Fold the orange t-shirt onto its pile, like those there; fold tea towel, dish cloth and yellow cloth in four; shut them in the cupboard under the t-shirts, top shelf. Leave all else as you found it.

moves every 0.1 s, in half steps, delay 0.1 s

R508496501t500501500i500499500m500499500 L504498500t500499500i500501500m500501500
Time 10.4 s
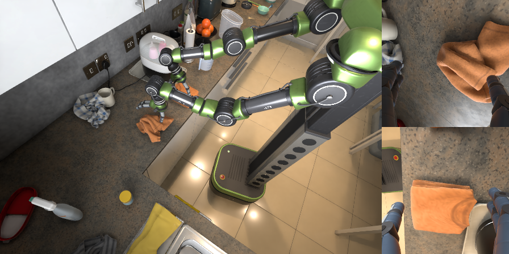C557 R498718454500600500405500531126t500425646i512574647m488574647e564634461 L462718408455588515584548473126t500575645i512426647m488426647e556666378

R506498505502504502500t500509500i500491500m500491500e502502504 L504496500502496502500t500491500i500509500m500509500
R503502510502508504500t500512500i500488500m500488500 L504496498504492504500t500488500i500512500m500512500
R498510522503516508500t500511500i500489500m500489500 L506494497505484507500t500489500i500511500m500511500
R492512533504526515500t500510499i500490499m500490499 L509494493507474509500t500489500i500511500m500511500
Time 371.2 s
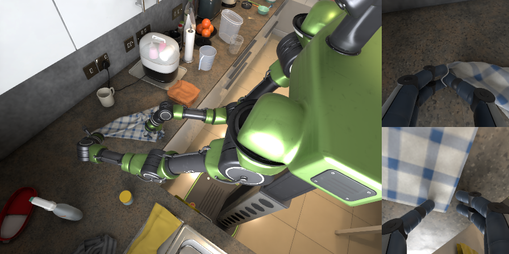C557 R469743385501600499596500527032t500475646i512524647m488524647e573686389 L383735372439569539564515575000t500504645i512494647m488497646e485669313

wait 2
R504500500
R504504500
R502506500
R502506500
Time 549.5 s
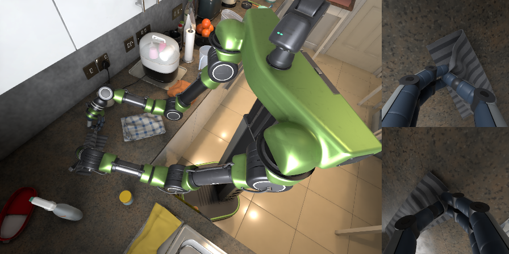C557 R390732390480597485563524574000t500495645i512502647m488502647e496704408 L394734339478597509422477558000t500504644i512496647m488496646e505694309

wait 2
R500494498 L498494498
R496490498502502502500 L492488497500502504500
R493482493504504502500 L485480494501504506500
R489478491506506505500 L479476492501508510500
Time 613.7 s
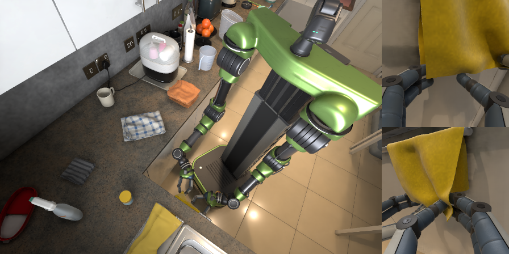C557 R514782315484516403402507517000t500496645i512503647m488505647e557732428 L529791297413508451450496587034t500526645i512475647m488475647e635730352

L507478507
L507480507
L505482507
L506486505
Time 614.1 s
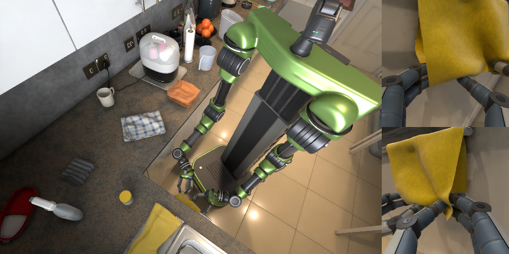C557 R514782315484516403402507517000t500496645i512503647m488504647e557732428 L530787298414512451450493586034t500526645i512475647m488475647e639729355

hold
hold
hold
hold
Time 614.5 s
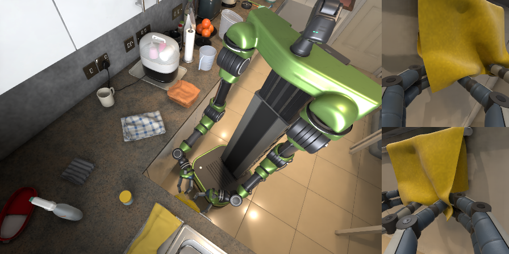C557 R514782315484516403402507517000t500496645i512503647m488504647e557732428 L531786299414512451450493586034t500526645i512475647m488475647e640728356

hold
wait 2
L502500500496502498500
L502504500492506495500
L504510498485510492500
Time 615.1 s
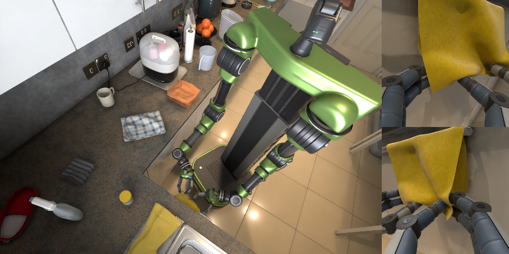C557 R514782315484516403402507517000t500496645i512503647m488504647e557732428 L531786299413512451450494587034t500526645i512475647m488475647e640728356

L506514499479512492500
L506516497477514489500
L506516497477516489500
L506514497483520492500
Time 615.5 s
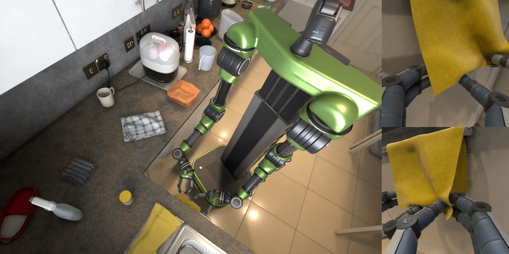C557 R514782315484516403402507517000t500496645i512503647m488504647e557732428 L532788298411511456456506590034t500526645i512475647m488475647e637729357

L508508497488522497500
L508504497494526499500
L508500497500528502500
L509498495504528502500
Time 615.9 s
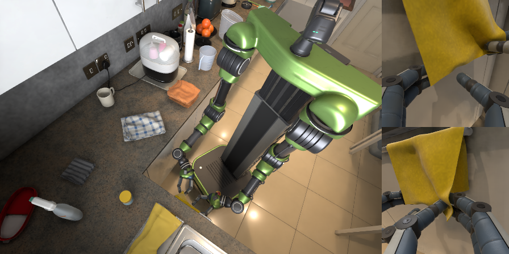C557 R514782315484516403402507517000t500496645i512503647m488504647e557732428 L533790298406511467469515594034t500526645i512475647m488475647e633730355

L508494497508526505500
L506490499513518506500
L502484502522510504500
L500480504526502505500
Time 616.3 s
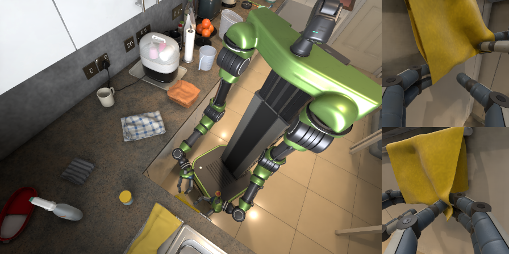C557 R514782315484516403402507517000t500496645i512503647m488504647e557732428 L534789298402509483484511598034t500526645i512475647m488475647e627731350

L500478504528498505500
L500482504524498505500
L502486504520498504500
hold
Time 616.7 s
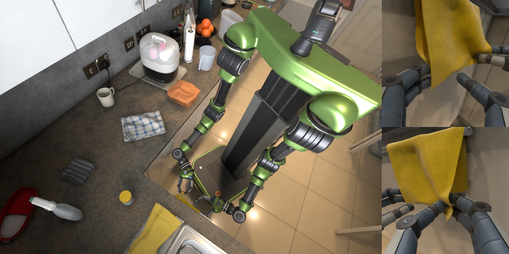C557 R514782315484516403402507517000t500496645i512503647m488504647e557732428 L534786298402509484484495599034t500526645i512475647m488475647e627731350

hold
hold
L503498506
L505496511500498498500
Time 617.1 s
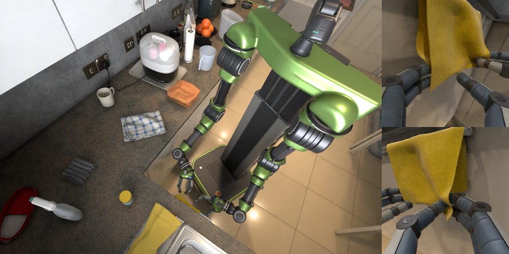C557 R514782315484516403402507517000t500496645i512503647m488504647e557732428 L534785298402509484483490598034t500526645i512475647m488475647e627731350

L508494517502496498500
L512494523502494496500
L515492528502492496500
L517494528502492496500
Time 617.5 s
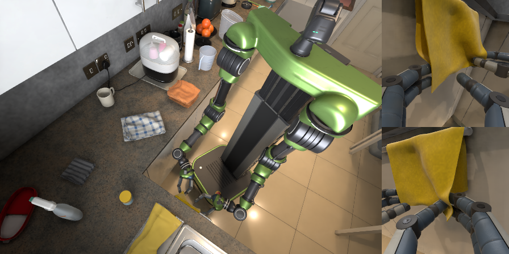C557 R514782315484516403402507517000t500496645i512503647m488504647e557732428 L535785301402511483481489598034t500526645i512475647m488475647e629731354

L514494524502494498500
L510494517500496500500
L505496511500498500500
L504498504500498500500
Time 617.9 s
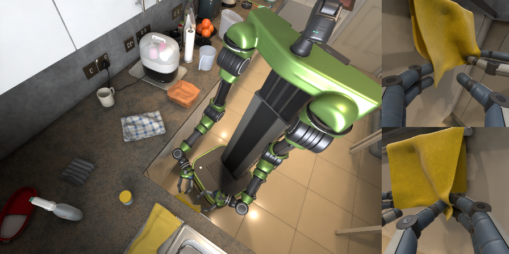C557 R514782315484516403402507517000t500496645i512503647m488504647e557732428 L537784305403513479477488597034t500526645i512475647m488475647e633729359

hold
hold
hold
L502500502
L502502502
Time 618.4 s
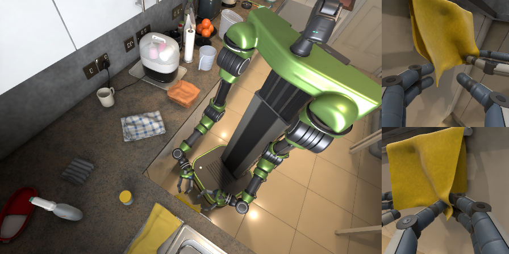C557 R514782315484516403402507517000t500496645i512503647m488504647e557732428 L538784305403513478476488596034t500526645i512475647m488475647e634729360

L502506502
L502510502
L502512502
L502512502
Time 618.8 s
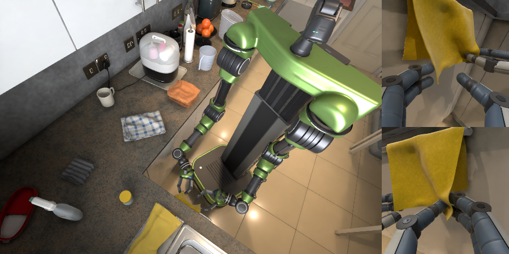C557 R514782315484516403402507517000t500496645i512503647m488504647e557732428 L538785306403513478476488596034t500526645i512475647m488475647e633729360

L500508502
L500506502
hold
hold
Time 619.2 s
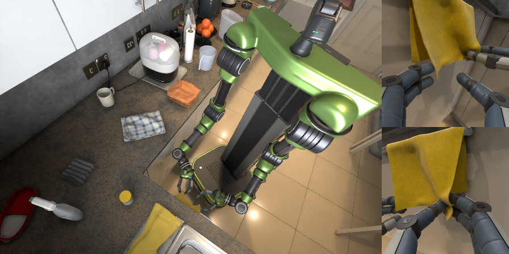C557 R514782315484516403402507517000t500496645i512503647m488504647e557732428 L538787306403513478476488596034t500526645i512475647m488475647e633729359

hold
hold
hold
hold
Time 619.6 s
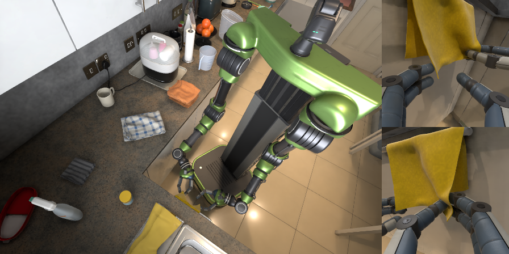C557 R514782315484516403402507517000t500496645i512503647m488504647e557732428 L538787306403513478476488596034t500526645i512475647m488475647e633729358

hold
hold
hold
hold
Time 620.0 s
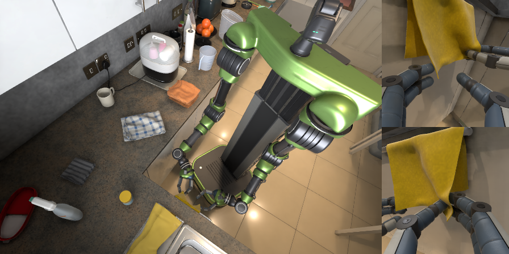C557 R514782315484516403402507517000t500496645i512503647m488504647e557732428 L538787306403513478476488596034t500526645i512475647m488475647e633729358

hold
hold
hold
hold
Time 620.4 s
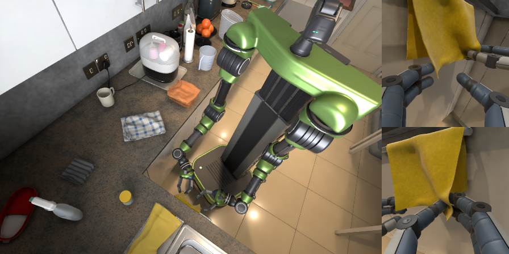C557 R514782315484516403402507517000t500496645i512503647m488504647e557732428 L538787306403513478476488596034t500526645i512475647m488475647e633729358

L498498498
L494498495
L489496491
L485494488500500502500
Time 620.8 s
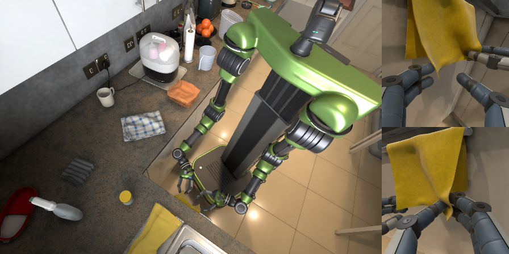C557 R514782315484516403402507517000t500496645i512503647m488504647e557732428 L537787305403513478476488596034t500526645i512475647m488475647e633729358

L481490486
L481488488
L485486492
L490488495
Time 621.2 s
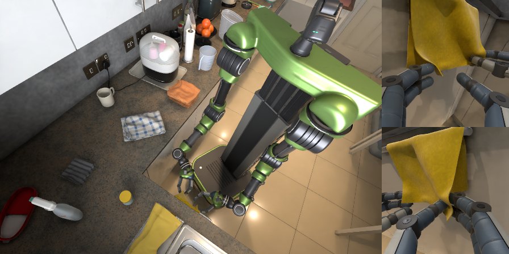C557 R514782315484516403402507517000t500496645i512503647m488504647e557732428 L534785303403512478477488596034t500526645i512475647m488475647e632730355

hold
hold
hold
R504502502 L504502500
R504504504 L506504499
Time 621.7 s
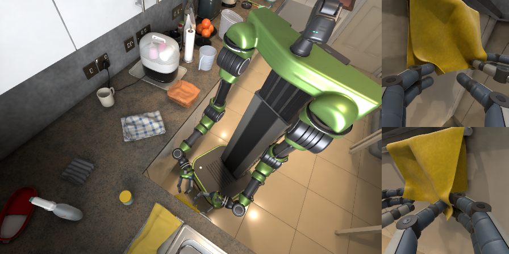C557 R514782315484516403402507517000t500496645i512503647m488504647e557732428 L533784302403512478477488596034t500526645i512475647m488475647e632730355

R505508509 L511508495
R505512511500502500500 L515512492
R507514511 L517516490
R507514511500502502500 L517516490
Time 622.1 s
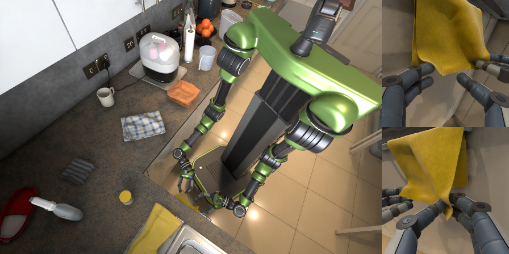C557 R514784316484516403402507518000t500496645i512503647m488504647e557732428 L534786301403512478477488596034t500526645i512475647m488475647e631730355

R507514511 L515516490498498500500
R505516511 L513516489
R505518511500502500500 L513516489496498502500
R505518509 L513516487494496501500
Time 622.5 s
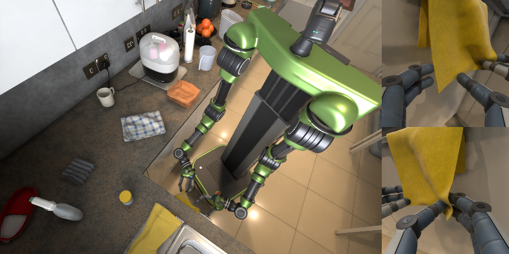C557 R515786318483516403402506518000t500496645i512503647m488505647e557732428 L537789299403512477476489596034t500526645i512475647m488475647e628731353

R505518511 L511518487494496503500
R505516509 L511516487494496503500
R503514508 L509514489
R503510506 L507510493496498502500
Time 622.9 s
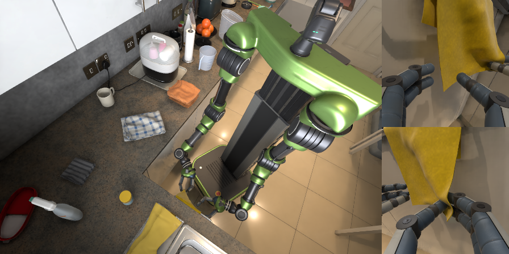C557 R516790320482516403402506519000t500496645i512503647m488505647e557732428 L539792296404509475474492596034t500526645i512475647m488475647e626731351

L504506496
hold
R502500502
hold
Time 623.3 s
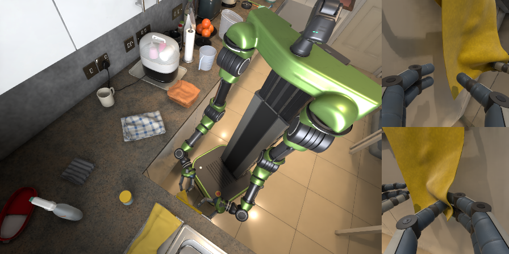C557 R516791320482516403402506519000t500496645i512503647m488504647e557732428 L540793295404508474473493596034t500526645i512475647m488475647e625731350

hold
hold
hold
hold
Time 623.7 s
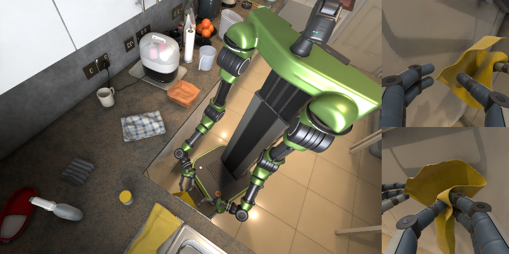C557 R516791320482516403402506519000t500496645i512503647m488504647e557732428 L540794295404508474473493596034t500526645i512475647m488475647e625731350

hold
hold
hold
hold
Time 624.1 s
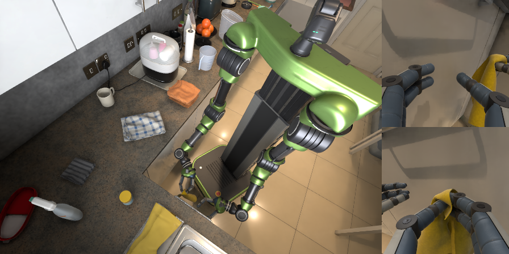C557 R516791320482516403402506519000t500496645i512503647m488504647e557732428 L540793296404508474473493596034t500526645i512475647m488475647e625731350

hold
hold
hold
hold
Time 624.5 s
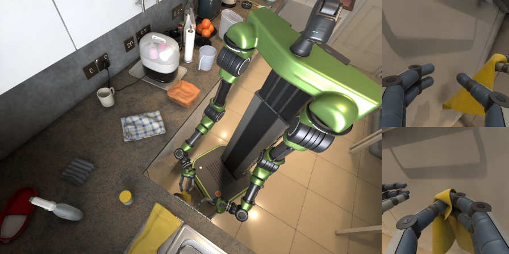C557 R516791320482516403402506519000t500496645i512503647m488504647e557732428 L540794296404508474473493596034t500526645i512475647m488475647e625731350

hold
hold
hold
hold
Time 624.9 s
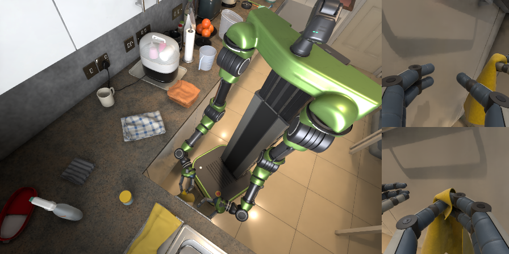C557 R516791320482516403402506519000t500496645i512503647m488504647e557732428 L540794296404508474473493596034t500526645i512475647m488475647e625731350

hold
hold
hold
hold
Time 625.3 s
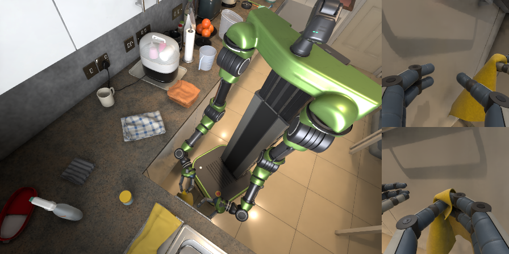C557 R516791320482516403402506519000t500496645i512503647m488504647e557732428 L540794295404508474473493596034t500526645i512475647m488475647e625731350

hold
hold
hold
hold
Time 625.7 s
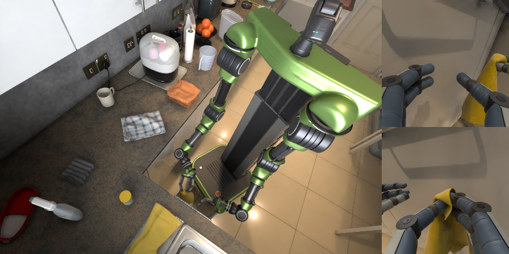C557 R516791320482516403402506519000t500496645i512503647m488504647e557732428 L540794295404508474473493596034t500526645i512475647m488475647e625731350

hold
hold
hold
hold
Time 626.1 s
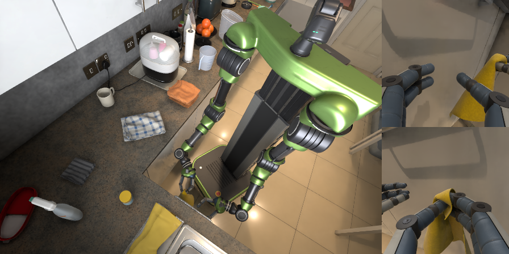C557 R516791320482516403402506519000t500496645i512503647m488504647e557732428 L540794295404508474473493596034t500526645i512475647m488475647e625731350

hold
hold
hold
hold
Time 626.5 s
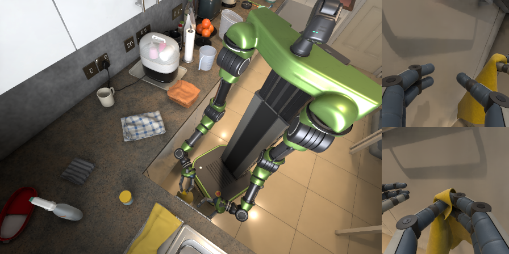C557 R516791320482516403402506519000t500496645i512503647m488504647e557732428 L540794295404508474473493596034t500526645i512475647m488475647e625731350

hold
hold
hold
hold
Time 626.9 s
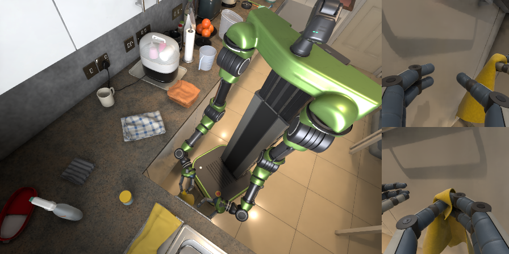C557 R516791320482516403402506519000t500496645i512503647m488504647e557732428 L540794295404508474473493596034t500526645i512475647m488475647e625731350

hold
hold
hold
hold
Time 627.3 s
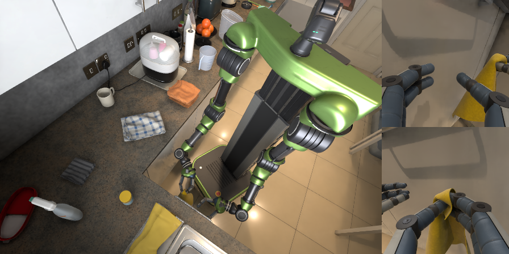C557 R516791320482516403402506519000t500496645i512503647m488504647e557732428 L540794295404508474473493596034t500526645i512475647m488475647e625731350

hold
hold
hold
hold
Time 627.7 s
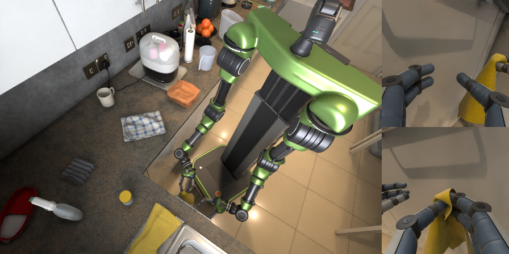C557 R516791320482516403402506519000t500496645i512503647m488504647e557732428 L540794295404508474473493596034t500526645i512475647m488475647e625731350

hold
hold
hold
hold
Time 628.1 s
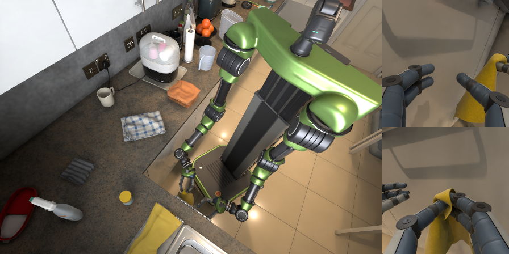C557 R516791320482516403402506519000t500496645i512503647m488504647e557732428 L540794295404508474473493596034t500526645i512475647m488475647e625731350

hold
hold
hold
hold
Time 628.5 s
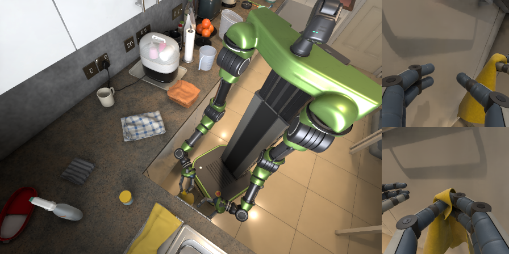C557 R516791320482516403402506519000t500496645i512503647m488504647e557732428 L540794296404508474473493596034t500526645i512475647m488475647e625731350

hold
hold
hold
hold
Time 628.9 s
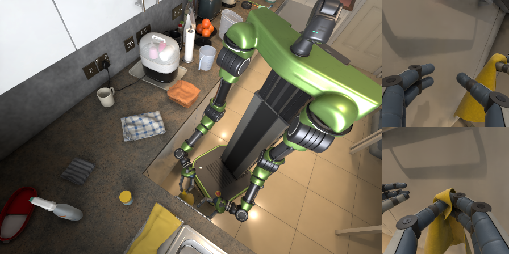C557 R516791320482516403402506519000t500496645i512503647m488504647e557732428 L540794295404508474473493596034t500526645i512475647m488475647e625731350

hold
hold
hold
hold
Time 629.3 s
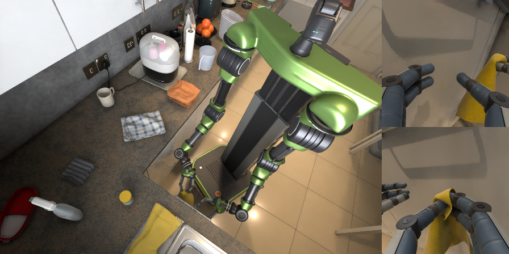C557 R516791320482516403402506519000t500496645i512503647m488504647e557732428 L540794295404508474473493596034t500526645i512475647m488475647e625731350

hold
hold
hold
hold
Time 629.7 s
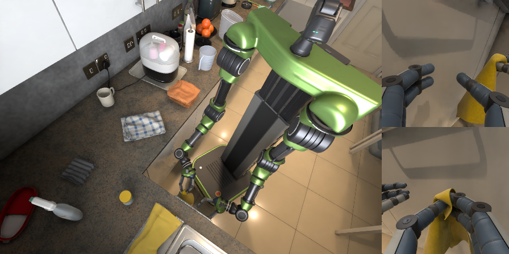C557 R516791320482516403402506519000t500496645i512503647m488504647e557732428 L540794295404508474473493596034t500526645i512475647m488475647e625731350

hold
hold
hold
hold
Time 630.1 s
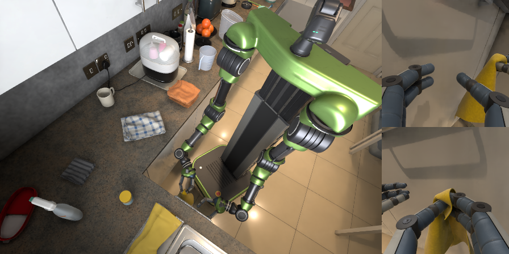C557 R516791320482516403402506519000t500496645i512503647m488504647e557732428 L540794295404508474473493596034t500526645i512475647m488475647e625731350

hold
hold
hold
hold
